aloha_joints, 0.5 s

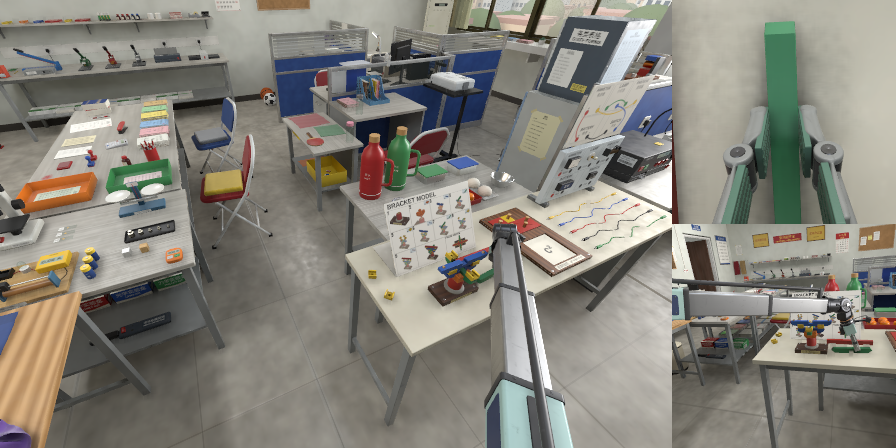R joints 0 80 257 244 -13 -64 -139, 1060 -46 31, 28 -20 -94, -60 -80 -1, 19. Torso joints 704. Base. Camera 33 206 926, 71 32 -63, 42 -91 0
[-0.001, 1.393, 0.257, 0.244, -0.229, -1.114, -2.423, 0.20, 0.704, 0.000, 0.000, 0.000]

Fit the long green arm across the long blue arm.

[0.009, 1.452, 0.258, 0.245, -0.221, -1.171, -2.447, 0.00, 0.704, 0.000, 0.000, 0.000]
